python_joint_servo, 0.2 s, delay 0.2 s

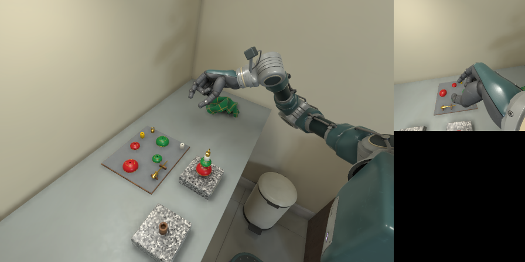R joints 60 44 -33 123 53 -82 87, 551 -70 1087, 25 65 -71, 96 -28 8, 20, tips 15 22 124, 15 69 125, 6 43 74, -10 40 67, -21 39 60. Torso joints 611. Camera 286 387 1429, 35 -66 -67, -81 -57 14
arm.servo_j([1.055, 0.770, -0.578, 2.145, 0.931, -1.439, 1.512])
arm.gripper.move(0.020)
arm.move_thumb(0.015, 0.022, 0.124)
arm.move_index(0.015, 0.069, 0.125)
arm.move_middle(0.006, 0.043, 0.074)
arm.move_ring(-0.010, 0.040, 0.067)
arm.move_little(-0.021, 0.039, 0.060)
torso.move(0.611)

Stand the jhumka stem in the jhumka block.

arm.servo_j([1.116, 0.610, -0.734, 1.904, 1.010, -1.444, 1.258])
arm.gripper.move(0.013)
arm.move_thumb(0.015, 0.029, 0.123)
arm.move_index(0.015, 0.062, 0.124)
arm.move_middle(0.006, 0.044, 0.074)
arm.move_ring(-0.010, 0.040, 0.066)
arm.move_little(-0.020, 0.039, 0.060)
